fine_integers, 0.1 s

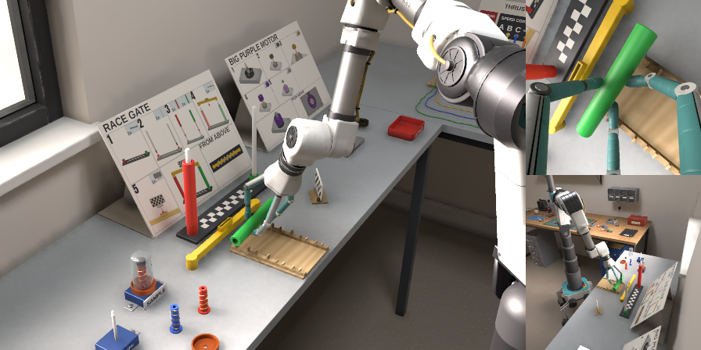R 240 -644 56, 26 -35 -90, -61 66 -44, 34, tips 0 -22 200, 21 12 199, -21 12 200. Base. Camera 631 589 957, -27 -82 -51, -95 31 1
24011,-64422,5646,-10563,27512,-6542,3434,0,-2179,20050,2102,1226,19923,-2126,1235,19992,0,0,0

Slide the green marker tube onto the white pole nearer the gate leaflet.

23722,-65502,9996,-11921,27839,-8207,1990,0,-1199,19744,1923,482,19777,-1921,546,19884,3,-13,0
